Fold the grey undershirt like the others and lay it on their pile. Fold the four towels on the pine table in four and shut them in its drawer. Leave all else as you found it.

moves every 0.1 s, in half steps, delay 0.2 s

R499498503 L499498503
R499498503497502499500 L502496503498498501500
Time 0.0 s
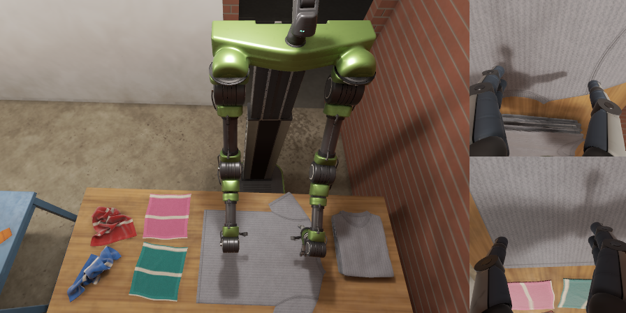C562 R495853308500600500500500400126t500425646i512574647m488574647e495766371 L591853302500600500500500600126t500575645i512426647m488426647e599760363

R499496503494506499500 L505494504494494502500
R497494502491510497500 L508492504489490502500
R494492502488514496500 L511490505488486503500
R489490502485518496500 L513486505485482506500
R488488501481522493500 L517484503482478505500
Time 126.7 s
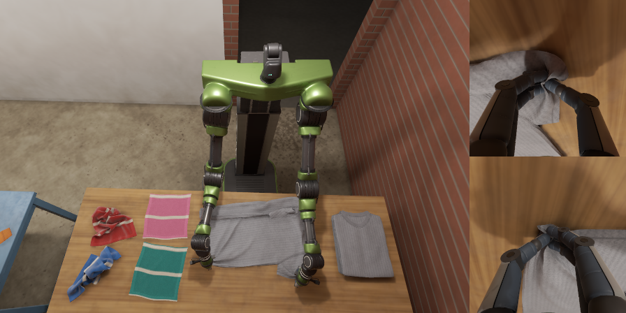C562 R463874278500600499470500595000t500495645i512506648m488507645e472818381 L585875257500600500455500411000t500504640i512492644m488492644e592798357

R499506506 L501506509
R499506506
R500504507
L503506508
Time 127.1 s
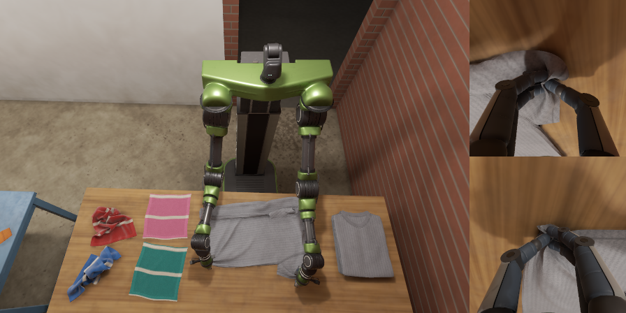C562 R463874278500600499470501595000t500495645i512506647m488507645e472819381 L585875258500600500455500411000t500504640i512492644m488492644e592799358

R500506507
R500506507 L504506509
hold
hold
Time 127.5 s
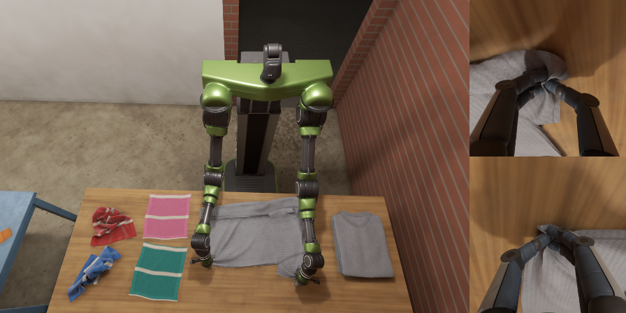C562 R463874279500600499470501595000t500495645i512506647m488506645e472819381 L585875258500600500455500411000t500504640i512492644m488492644e592800358

R499506506
L500508507
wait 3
R499498506 L502498506
R499490506 L503488508500500500500
R500480507498500501500 L503476508497500499500
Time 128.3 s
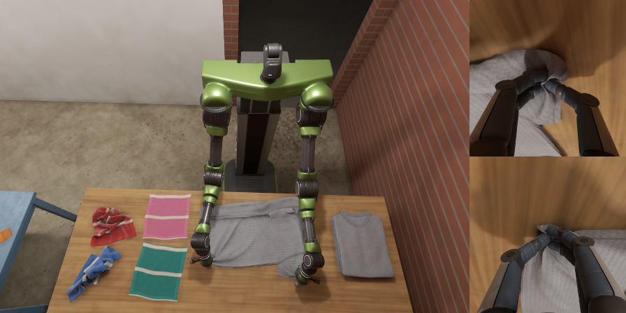C562 R463874279500600499470501595000t500495645i512506647m488506645e472819382 L585875258500600500455500411000t500504640i512492644m488492644e592800359

R500470507 L503464508
R500464507496498501500 L503458508497500499500
R501462504 L504456507497500499500m500514494
R501464504497498499500 L504456507496500501500
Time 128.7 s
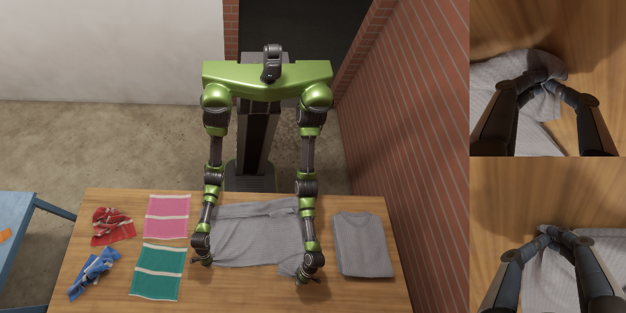C562 R463872280500600499470501595000t500496645i512506647m488506645e472820383 L586872259500600499455499411000t500504640i512492644m488492644e592803361

R501464504497500499500 L504458507
R501468504497500499500 L503462505497500499500t500484491i500515493
R499474506497500499500 L503468505497502499500
R501484504
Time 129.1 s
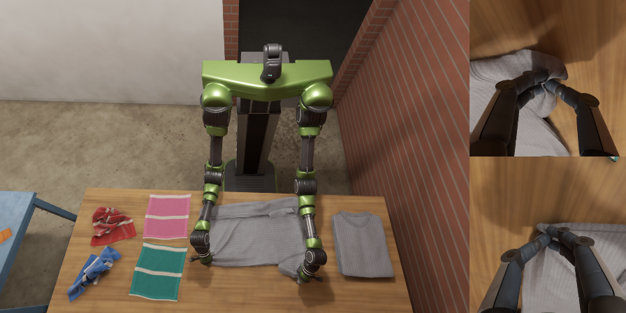C562 R463865280500600497469503595000t500496645i512506648m488506645e472820384 L586865260500600497455497411000t500504641i512492644m488492644e592806364

hold
hold
hold
hold
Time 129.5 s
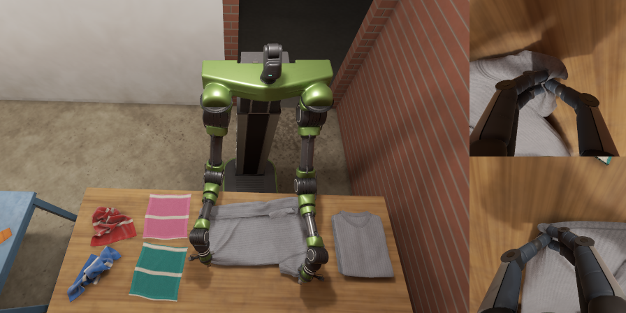C562 R463862281500600496469504595000t500496645i512506648m488506645e472821384 L586861260500600496454496411000t500504641i512492644m488492644e592807365

hold
L499496503
R499496503
hold
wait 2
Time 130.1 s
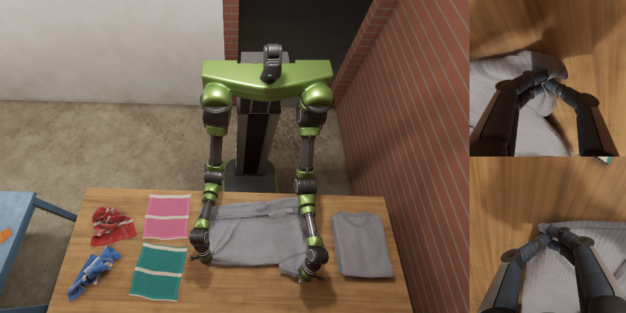C562 R463862281500600496469504595000t500496645i512506648m488506645e472821384 L586861260500600496454496411000t500504641i512492644m488492644e592807365

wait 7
R501494504 L503488505
R501490504498498501500 L504480509497500499500
R500486507 L506468513
R500482507497498499500 L506462515497498499500
R500478510497500499500 L507454517496498501500
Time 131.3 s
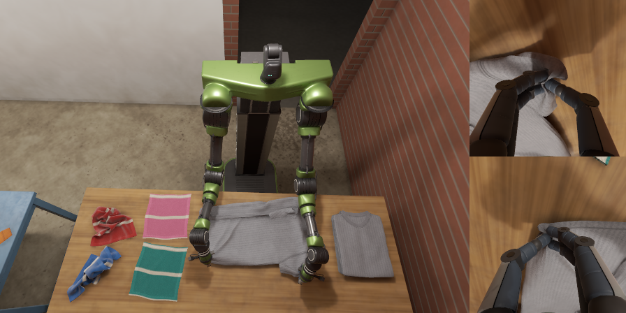C562 R463861281500600496469504595000t500496645i512506648m488506645e472821385 L587859260500600495454496411000t500504641i512492644m488492644e592807365

R500474510496500501500 L507448522496500501500
R499470513496498501500 L507440524496500501500
R500468514496498501500 L507436529494500499500
R500468517 L509434530494500499500
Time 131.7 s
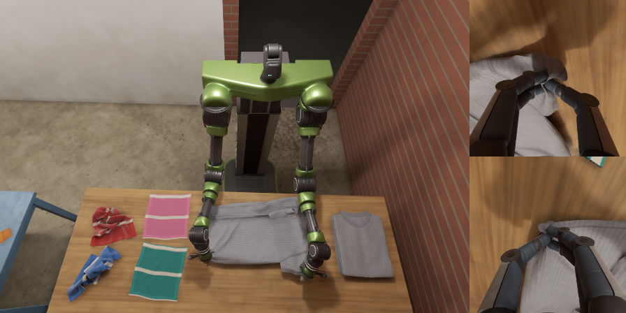C562 R463858282500600494469506595000t500496645i512506648m488506645e472821386 L588853263500600493455494411000t500504641i512492644m488492644e593810369

R500468517496498501500 L508434533493500500500
R500468517 L509434535
R500468517496498501500 L507436536496500501500
R500468517496498501500 L507436536494500499500
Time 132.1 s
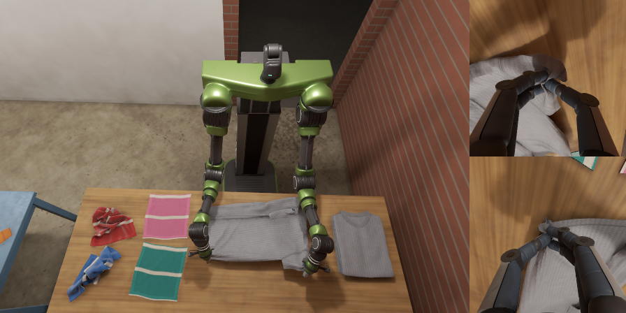C562 R463853284500600492468508594000t500496645i512506648m488506645e472822388 L589842267500599489455490411000t500504641i512492644m488492644e593813372

R499470520494498499500 L506438537494500499500
R499470520 L507438539493500500500
R497472521497498499500 L505438540
R499472520496498501500 L505442543493500500500
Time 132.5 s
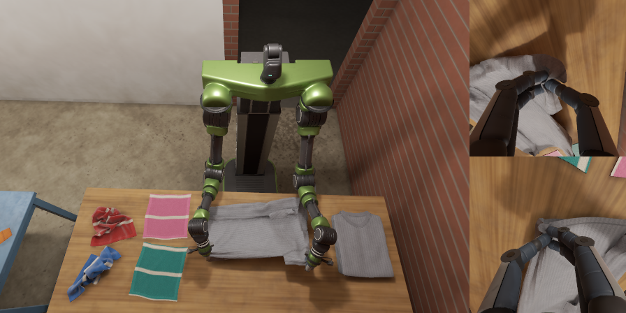C562 R463848287500599489466511594000t500496645i512506648m488506645e472823390 L590831273501599485455487412000t500504641i512492644m488492644e593815375

R499472520496498501500 L504442541493500500500
R500474522496498501500 L503444544490500500500
R499474523496498501500 L503444547488500501500
R499474523493498500500 L502446549488500501500
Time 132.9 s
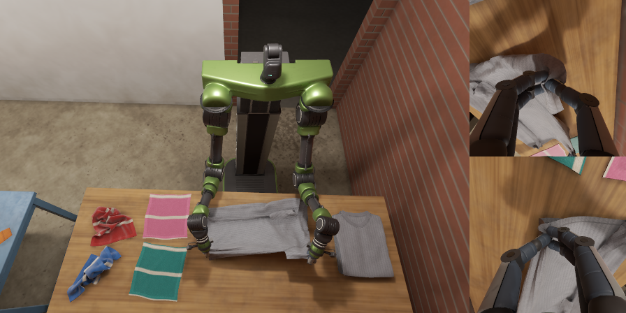C562 R462843290500599486465513593000t500496645i512506648m488506645e472824392 L591821280501598481455483412000t500504641i512492644m488492644e594817378

R497472524 L502446549488500501500
R498474526494498499500 L503446551490500500500
R499476527496498501500 L501448552490500500500
R499476527494498502500 L503448554490500500500
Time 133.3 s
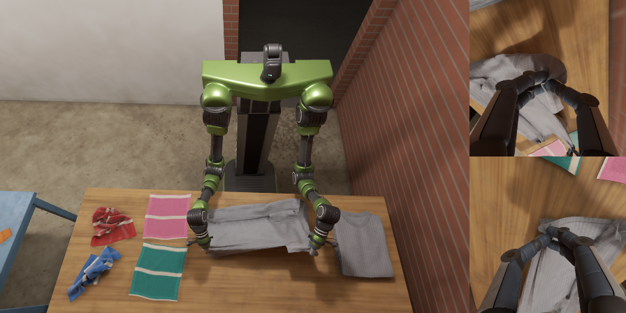C562 R462839294500598483464516592000t500496645i512506648m488506645e472826395 L591812287500597474455477414000t500504641i512492644m488492644e594819382

R499476527494498502500 L502450557490500500500
R497476528 L503450558488500501500
R497478528494498499500 L502452559488500501500
R499478527494500499500 L502456557490500500500
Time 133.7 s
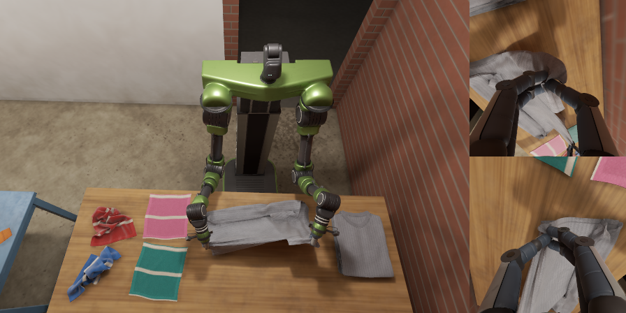C562 R462835298500598479463519591000t500496645i512506648m488506645e473827398 L592803296501595468455472415000t500504641i512492644m488492644e594821385

R499482527494500499500 L500460553493500500500
R500484524496500501500 L501464548493500500500
R499486520496498501500 L501470540493500500500
R500488517 L502476535
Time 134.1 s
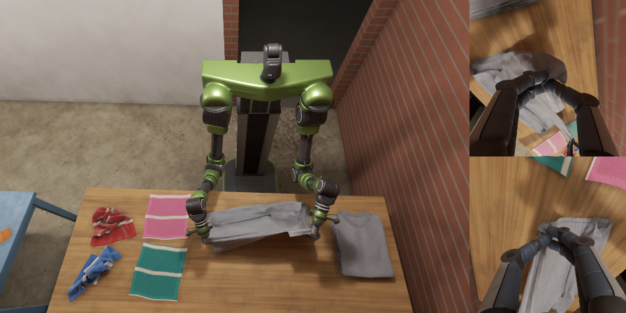C562 R462832302500597476463522590000t500496645i512506648m488506645e473828402 L592795305501592462455466417000t500504641i512492644m488492644e595822388

R500490514 L500482529496500501500
L501488519
hold
L501496504
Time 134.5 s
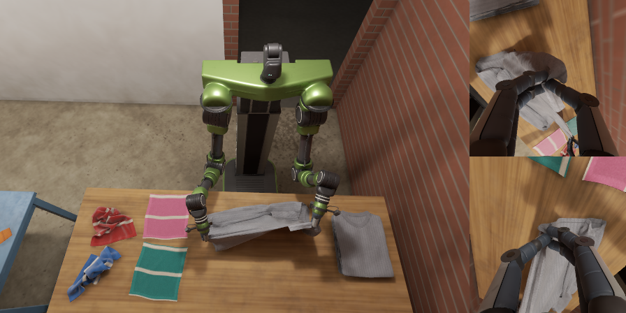C562 R462829305500597474462524589000t500496645i512506648m488506645e473829404 L592791311501591458455463419000t500504641i512492644m488492644e595823389

hold
hold
hold
hold
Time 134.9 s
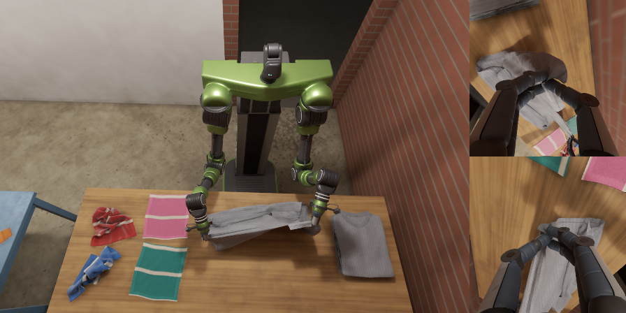C562 R462829305500597474462524589000t500496645i512506648m488506645e473829404 L592790312500591458455462419000t500504641i512492644m488492644e595823389

R499498503498500501500
hold
hold
hold
hold
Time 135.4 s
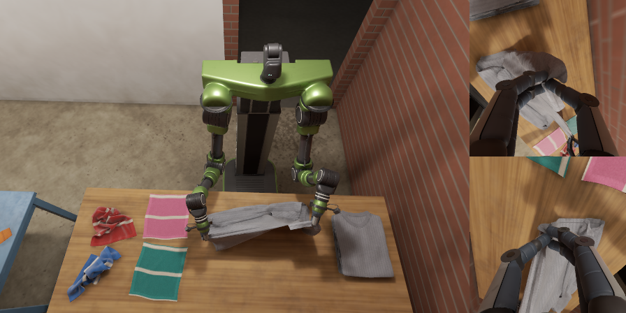C562 R462829305500597474462524589000t500496645i512506648m488506645e473829404 L592790312501591458455463419000t500504641i512492644m488492644e595823389

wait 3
R499506498 L501506502
R498514494 L498516501
R497526488497500499500 L497530499
R496532483 L495538496
R496538476496500501500 L494546494
R496542473494500502500 L494550492
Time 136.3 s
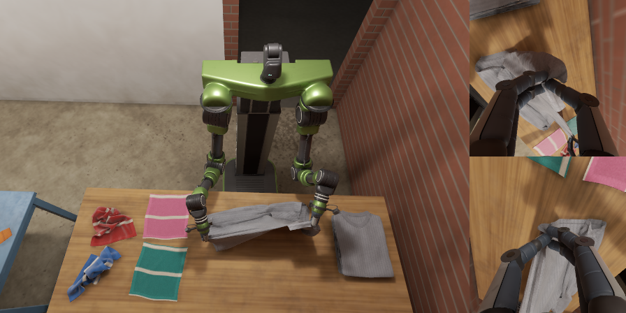C562 R461831304500596474462524589000t500496645i512506648m488506645e473829405 L591793312501591458455463419000t500504641i512492644m488492644e595824391

R498544472 L493552490
R500544471493500500500 L494552487
R500542468 L495550486
R500542468493500500500 L496550483
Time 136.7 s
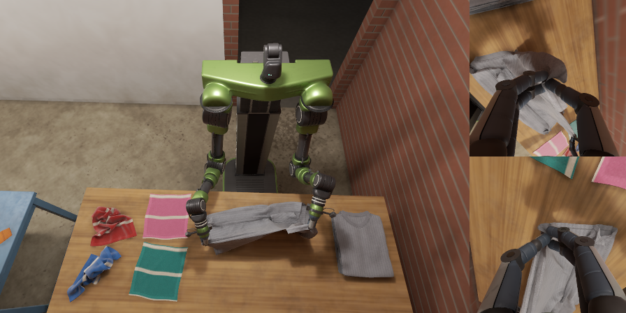C562 R461838300500596471462526589000t500496645i512506648m488506645e474829406 L590801310501591458455463419000t500504641i512492644m488492644e593827398

R499540467 L497548481
R501538466493500500500 L497548478
R503538464 L498546475
R504536463494500499500 L498546472
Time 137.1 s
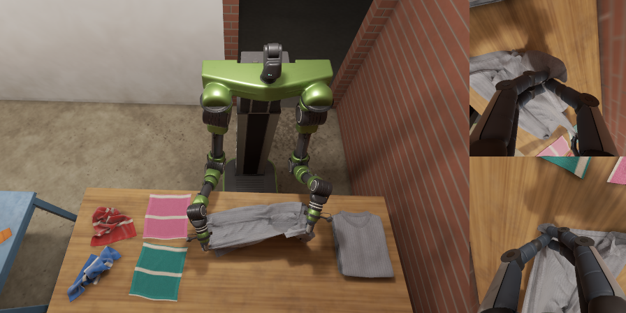C562 R461846294500595468462529588000t500496645i512506648m488506645e474829405 L589810307501591458455463419000t500504641i512492644m488492644e592829404

R506536462496500501500 L497546471
R506534462494500502500 L498544468
R507532464494500502500 L498540465
R505528465 L499534467
